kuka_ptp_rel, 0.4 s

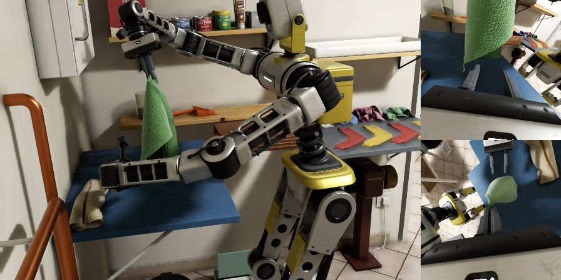R joints 108 31 -77 73 121 -109 -14, 453 -122 370, -20 30 -93, 90 -31 -30, 3. L joints 62 13 -63 40 132 -96 -100, 477 3 120, -51 -83 -25, -85 52 0, 48. Torso joints 441. Base. Camera 483 1213 588, -14 -94 -31, -98 17 -5

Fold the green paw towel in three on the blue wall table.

R: PTP_REL {A1 4.41, A2 -0.75, A3 -3.00, A4 -2.27, A5 3.51, A6 -0.75, A7 -0.47}
R: GRIP(4.2)
L: PTP_REL {A1 -4.27, A2 4.09, A3 2.08, A4 9.70, A5 0.63, A6 11.17, A7 4.50}
L: GRIP(46.9)
